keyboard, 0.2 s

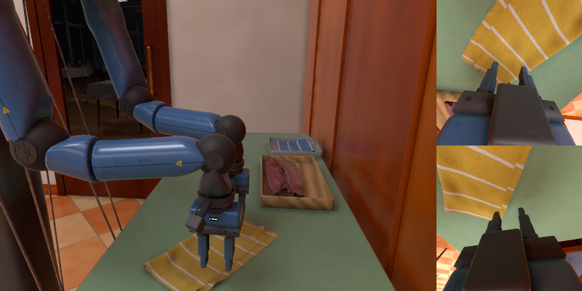R -7 403 539, 0 100 0, 98 0 -20, 39. L 26 407 724, 0 100 0, -99 0 12, 48. Base. Camera 468, 0 29 96, 100 1 0

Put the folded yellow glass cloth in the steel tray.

R> d10 f1 w7 q8 L> a16 r1 w2 q8
